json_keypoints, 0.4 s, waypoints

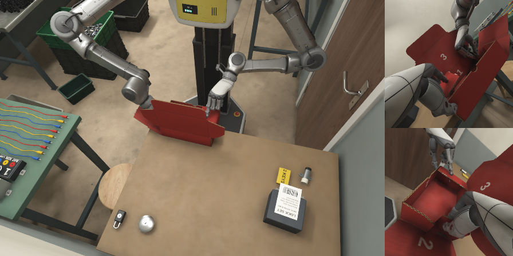R 502 -68 897, -1 0 -100, 14 99 0, 0, tips 17 43 133, 18 55 135, 7 49 68, -11 47 60. L 405 127 927, 45 -2 -90, -83 36 -42, 37, tips 14 -23 135, 17 -105 137, 7 -47 81, -11 -43 71. Base. Camera 1036 279 1808, -49 -21 -84, -28 96 -7
{"right": {"points": [503.2, -68.0, 1016.9, 500.9, -77.4, 896.9, 503.6, -57.6, 896.9], "thumb": [17.3, 42.5, 133.4], "index": [18.0, 55.4, 135.0], "middle": [7.0, 48.8, 67.6], "ring": [-10.9, 47.1, 60.3]}, "left": {"points": [351.9, 129.5, 1034.3, 381.7, 137.3, 914.9, 429.0, 117.1, 938.8], "thumb": [14.0, -23.0, 134.6], "index": [17.3, -104.5, 136.6], "middle": [6.9, -47.3, 80.6], "ring": [-10.9, -43.3, 71.5]}, "base": [0.0, 0.0, 0.000]}

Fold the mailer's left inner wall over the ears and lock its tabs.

{"right": {"points": [503.9, -69.0, 1006.9, 500.0, -79.0, 886.9, 502.8, -59.2, 886.8], "thumb": [20.3, 69.6, 121.5], "index": [23.9, 28.1, 120.3], "middle": [7.0, 48.0, 68.2], "ring": [-10.9, 47.2, 60.3]}, "left": {"points": [377.6, 109.6, 1032.7, 384.5, 142.2, 914.2, 431.9, 117.1, 922.5], "thumb": [14.1, -24.4, 134.4], "index": [18.7, -101.7, 137.5], "middle": [6.0, -47.3, 80.3], "ring": [-10.9, -43.3, 71.2]}}
